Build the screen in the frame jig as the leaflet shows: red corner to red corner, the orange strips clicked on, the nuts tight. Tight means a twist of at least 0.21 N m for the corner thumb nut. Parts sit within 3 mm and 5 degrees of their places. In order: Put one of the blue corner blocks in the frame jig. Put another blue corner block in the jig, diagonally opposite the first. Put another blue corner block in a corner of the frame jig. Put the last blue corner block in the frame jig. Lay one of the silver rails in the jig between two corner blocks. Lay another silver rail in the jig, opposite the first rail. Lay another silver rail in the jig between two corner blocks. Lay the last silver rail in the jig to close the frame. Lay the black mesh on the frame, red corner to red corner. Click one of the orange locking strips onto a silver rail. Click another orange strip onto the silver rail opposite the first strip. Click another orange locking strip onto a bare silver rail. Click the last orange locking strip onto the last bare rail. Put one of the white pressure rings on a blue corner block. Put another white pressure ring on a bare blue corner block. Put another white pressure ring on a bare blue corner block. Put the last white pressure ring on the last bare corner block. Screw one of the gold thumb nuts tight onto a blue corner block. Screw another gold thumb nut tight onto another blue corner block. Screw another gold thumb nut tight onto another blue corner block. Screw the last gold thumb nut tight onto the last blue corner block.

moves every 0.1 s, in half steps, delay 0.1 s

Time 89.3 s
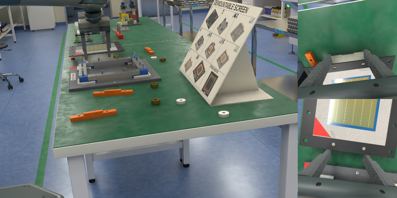C520 R434591649495597525598500518090e449516548 L422591714505597475598500518089e335508732

R497492504502500499500 L500492491
R497486504 L500486491
R497474504 L498474492
R496464502 L499466489
R494458496502504499500 L504458485497504499500
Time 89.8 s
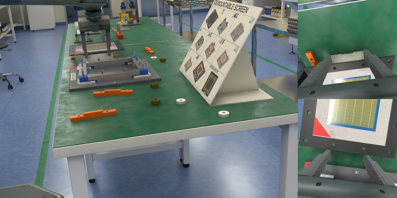C520 R434588649496597524598500518090e449514548 L422588714505597476598500518089e335507732

R492454488503508501500 L513456476498508501500
R488456470503516501500 L527456463498518501500
R483460455503526501500 L544462447498526501500
R477472436503536501500 L561472427498536501500
R473482422503544501500e521478442 L576482407497546499500
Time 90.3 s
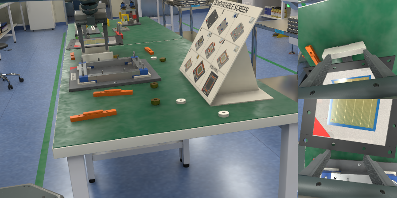C520 R432581642499597525600500506090e452509542 L428581709501597475600500506089e342507731

R469490409503554501500e520478440 L593490386497554499500e639504471
R465494401503562501500e518486439 L604494368497562499500e659500457
R462492399503568501500 L612494347498570501500e679494439
R461496397503572501500 L617496329498574501500e694498419
R463498398503576501500 L617498311498578501500
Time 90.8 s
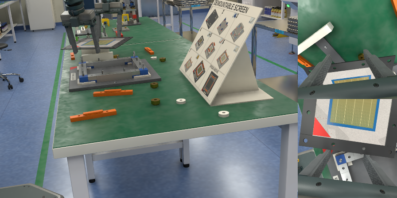C520 R425580622509597523593500464090e456505530 L449580685491597477594501465089e373507723

R469498404502578499500 L618498297497578499500
R475496412502578499500 L611496289497580499500
R481496421502576499500 L604496286497578499500
R489496428502574499500 L591498288497576499500
R496496435502570499500 L578498294497572499500e642506321
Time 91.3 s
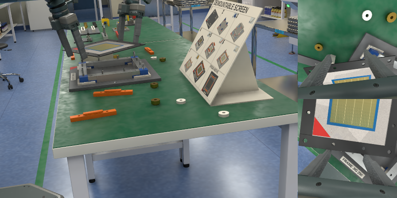C520 R420580604520597515562499421090e456507527 L472580646480597485562501422089e410508695

R503496446502564499500 L565500309497564499500e618502326
R508498455502558499500 L553500325498558501500
R512502464502548499500 L540504349498550501500
R512506470502540499500 L528506375498542501500
R512512479501530497500 L518512406498530501500
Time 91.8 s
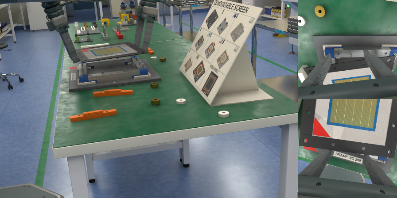C520 R420580595524597507527500404090e456509525 L484580614475597493527501404089e429508664

R511516486501520497500 L507518435498520501500
R509518491 L500518462498512501500
R507514497 L495516480
R506508499
hold
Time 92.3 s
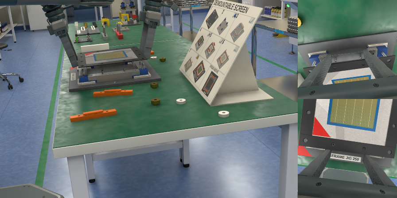C520 R421583593524597504518500402090e456512524 L486583606475597495519500402089e432510656

hold
hold
R505502502 L490504498
R504506505 L491506500
R504508505e501500497 L491510500
R504508505 L490510498
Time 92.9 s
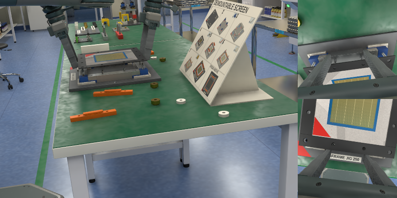C520 R421585593524597504518500402090e456513525 L486585606475597495518500402089e432511656

R505506502 L490510498
R504508500 L490510498
R504510500 L489512496
R504514500 L491516495
R505514502 L492516497
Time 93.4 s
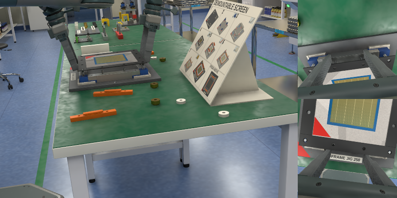C520 R421587593524597504518500402090e456514525 L486587606475597495518500402089e432512656

R505514502 L492516497
R505510502 L492512497
hold
R504502500
R504500500501500497500
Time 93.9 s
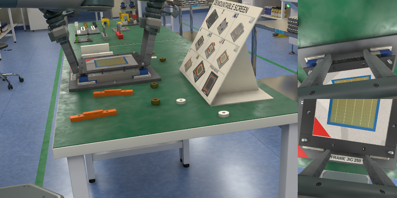C520 R421589594524597504518500402090e456516525 L486590606475597495518500402089e432514655

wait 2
R503498501 L492500497
L495500498
R500498500
R497498499 L497498499
L497498499500500500500
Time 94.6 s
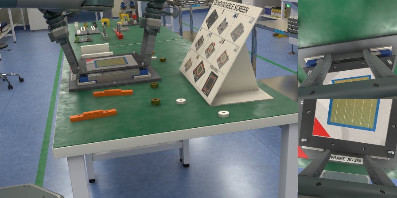C520 R421590594525597504518500402090e456516525 L486590606475597495518500402089e432514655

R495498498 L500498500
L502498499
R493498499 L503498501
L503498501
R493498499 L503498501
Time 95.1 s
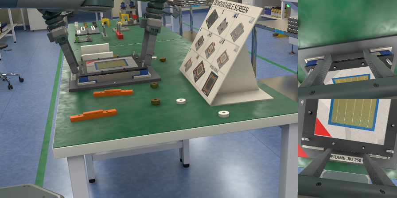C520 R420590594525597505518500402090e456516526 L487590606475597495518500402089e432514654

R490498498 L504498500
R489498496 L506498499
L504498500
R495498498
hold
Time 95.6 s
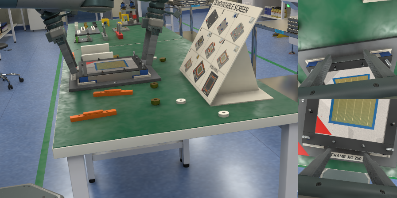C520 R419589593525597505518500402090e456516526 L488590606475597495518500402089e432514653

hold
hold
hold
R498500501
R496500502 L498498501
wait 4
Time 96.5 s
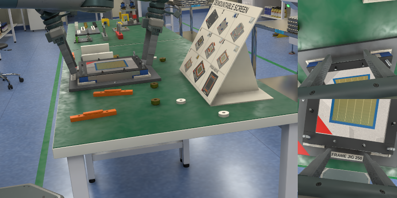C520 R418590594525597504518500402090e456517527 L488590606475597495518500402089e432514653

R499472498 L497470499
R502448495500500500460 L493442503
R518426472499504503460 L474418530501498497500
R537422443499506507473 L451414560502496495500
R562440410499510512500e514456359 L426432596501492493500
R578466389498512514500e509472324 L409456617500490491500
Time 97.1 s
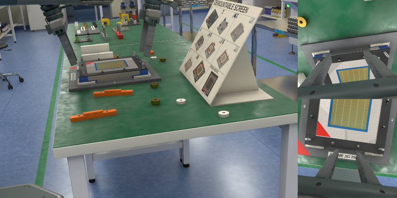C520 R422579589523597504516500401048e458508516 L484578612477597496519500402089e428506666

R587488374499514516500e494488307 L397476630502490490500e409480666
R591496367499514516500 L391484637502490490500
R594496366499516516500 L390484637503490492500
R591500365499516516500 L388488638503488492500
R594500366499516516500 L390488637503488492500
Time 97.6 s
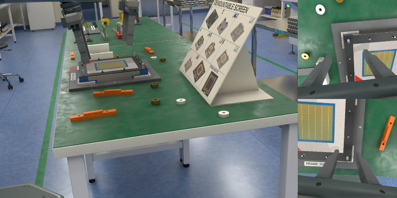C520 R440576564512599501507501400048e454507478 L465573638485599496526500403089e407503699

R593502368499514516500 L391488639503488492500
R588512375499514516500e447506381 L391486639503490492500
R575526390500512513500e453510405 L389486640505490491500e346492600
R550540424500508509500 L391486639505490491500e340490588
R529546458 L391488639505490491500
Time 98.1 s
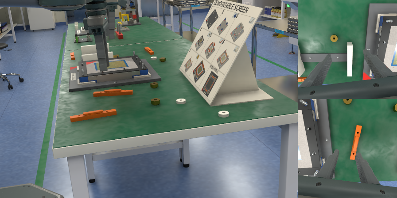C520 R458579539501600500497500400048e444508454 L443571666492600497533500406089e377502721

R511536482 L393488636505490491500
R504522494 L397488630505490491500
L415490606504490494500
L436492581504492494500
L460494547
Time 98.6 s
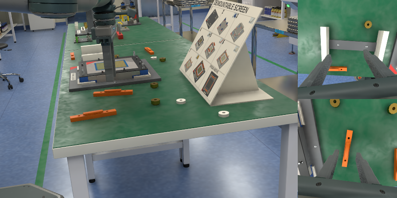C520 R460585536500600500496500400048e443511453 L424569691499600499540499408089e347502731

R499500498
hold
hold
hold
R497514499
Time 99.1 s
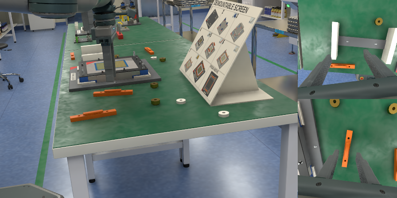C520 R460585536500600500496500400048e443511453 L420569695500600500541500409089e343503731

R498530501
R498548501
R498556501
R498554501
R497546499
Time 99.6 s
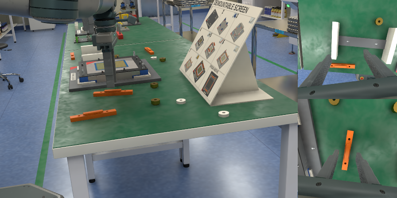C520 R460591536500600500496500400048e443515453 L420569695500600500541500409089e343503731

R497532499
hold
hold
hold
hold
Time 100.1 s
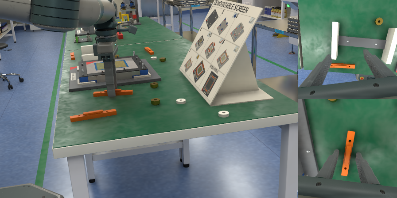C520 R460598536500600500496500400048e443518454 L420569695500600500541500409089e343503731

R499498498500502500460
R499498498500502500460
R499498498500500500460
R499498498500500500482
hold
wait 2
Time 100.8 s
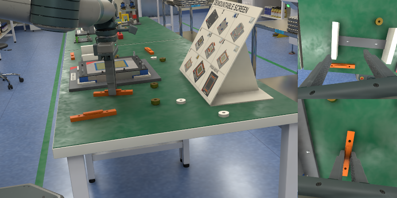C520 R460598536500600500496500400017e443518454 L420569695500600500541500409089e343503731

hold
R497476499
R497450499
R498414505500498500500e507450501
R496392515500494500500
R497394550500486500500
R494412587500476500500
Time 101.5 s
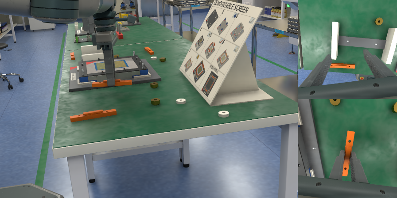C520 R460587537500600500497500400017e444512454 L420569695500600500541500409089e343503731

R492446616500470500500
R493476622500468500500
R492504596500476500500
R493522561500484500500
R495522527
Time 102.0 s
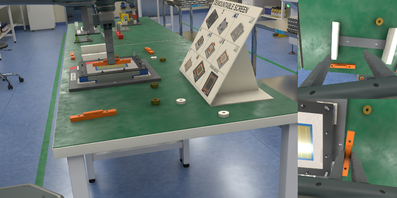C520 R459576557500600500515500401017e452507473 L420569696500600500541500409089e343503731

R497514508
hold
R499500498502500499500
Re500494500
hold
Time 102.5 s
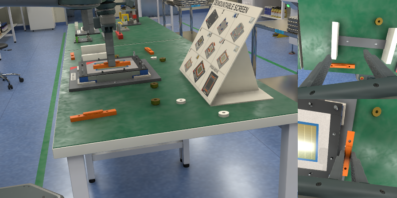C520 R459579561500600500518500402017e453509476 L420569695500600500541500409089e343503731

R499498498
hold
hold
hold
R498500514
R496500530
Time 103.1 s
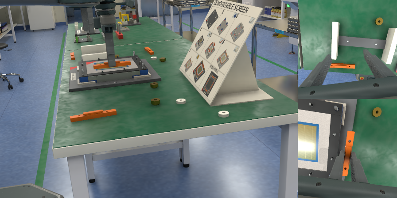C520 R459580561500600500518500402017e453508476 L420569695500600500541500409089e343502731

R494500549
R496502557
R496508553
R497516541
R498520523
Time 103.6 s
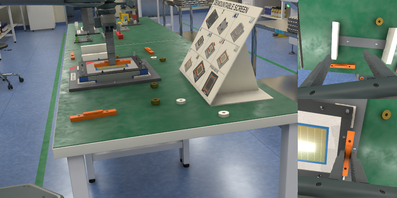C520 R458581571500600500518500402017e456510486 L420569696500600500541500409089e343502731

R498520510
R497516504
R498516501
R497514499
R499514498
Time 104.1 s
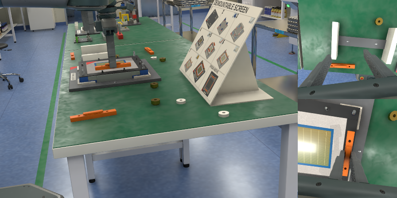C520 R458585573500600500518500402017e456512488 L420569695500600500541500409089e343502731

R499514498
R499514498
R499510498
hold
hold
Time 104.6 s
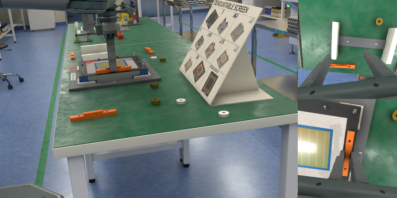C520 R458587573500600500518500402017e456513488 L420569695500600500541500409089e343502731

R499510498
R498516496
R498520496
R498526496
R498528496
R499528498
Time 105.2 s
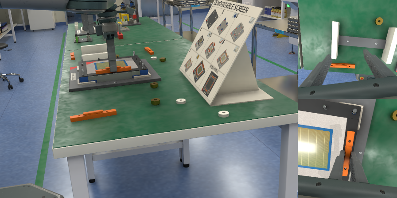C520 R458587573500600500518500402017e456514488 L420569695500600500541500409089e343502731

hold
R499526498
R499520498
R499512498
R499504498
R499500498
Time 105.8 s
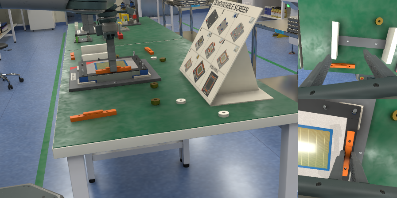C520 R458587573500600500518500402017e456514488 L420569695500600500541500409089e343503731

R499496498
R497492499
hold
R496492497
hold
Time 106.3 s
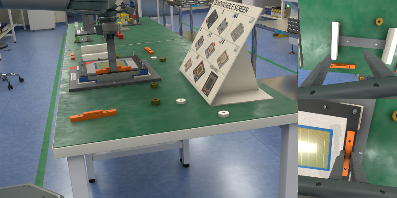C520 R458587573500600500518500402017e456514488 L420569695500600500541500409089e343502731

hold
R499496498
hold
R499498498
R499502498
R499504498500500500520
hold
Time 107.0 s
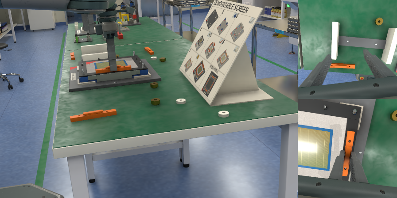C520 R458587573500600500518500402018e456513488 L420569695500600500541500409089e343502731

hold
hold
R496484497 L493500499500492500460
R498456496 L482502499500474500460
R498434472 L465508501500450500480
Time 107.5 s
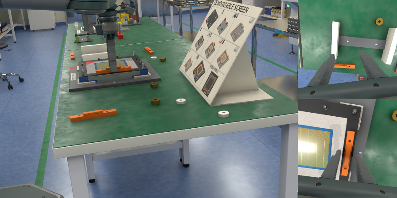C520 R458586573500600500518500402037e456514488 L420569695500600500543500410053e343502731

R499430428e487454435 L450512501500424500500
R500444381e472464387 L436516501500406500500
R502462349e457472361 L431516499500396500500
R502476334 L427518499500392500500
R502484329 L428518501500390500500
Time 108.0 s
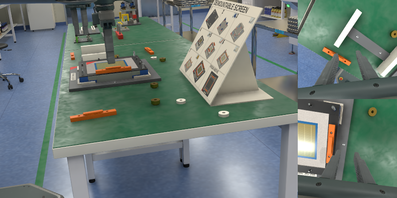C520 R459575552501600500518500402037e450506467 L408572696500600500588500453048e331504732

R502484329 L428524502500392500500
R502486329 L433532503500396500500
R503486326 L443544500500414500500
R502486325e395492368 L462556500500444500500
R502486325e389492380 L479552499
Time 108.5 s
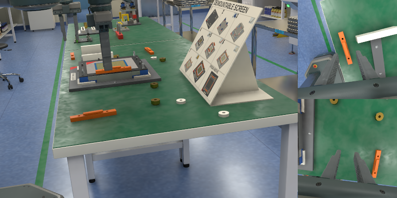C520 R460573521500600501518501402037e436505442 L397579697500600500599500513048e320505732

R503486326e386492392
R502488329e385494404 L497516499
R502486334
R500488352 L499500498500500500500
R500490381
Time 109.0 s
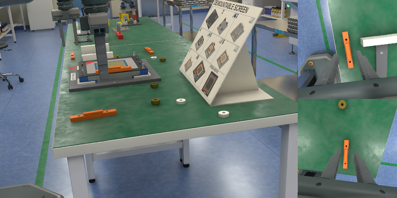C520 R461570484500600501518501402037e408504417 L395584697500600500598500520048e318506732

R500492420
R499496456
hold
hold
hold
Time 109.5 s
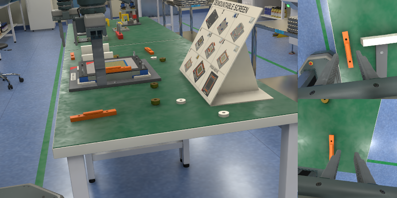C520 R461569474500600500518500402037e402504413 L395584696500600500598500520048e319506732

hold
L498516501
L500534500500498500500
L500552500
L502558499
L500556500500498500500
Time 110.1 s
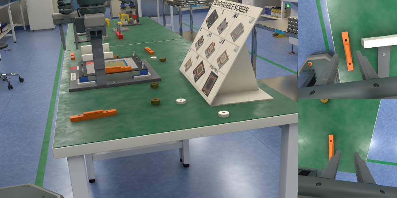C520 R461569474500600500518500402037e402504413 L396591697500600500598500521048e320507732

L500548500
L500532500
hold
hold
hold
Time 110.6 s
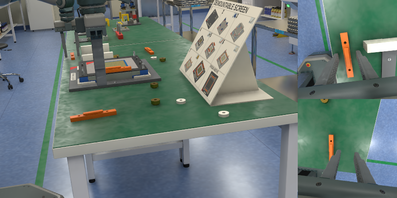C520 R461569474500600500518500402037e402504413 L396598697500600500598500522048e322508732

hold
L497498499500500500460
L497498499500500500460
L497498499500500500469
hold
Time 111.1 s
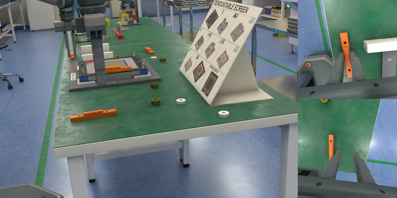C520 R461569474500600500518500402037e402504413 L396598697500600500598500522016e322508732

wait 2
L500472500
L501440497500498500500
L508400488499490498500
L520376471500480500500
L546392437500454500500
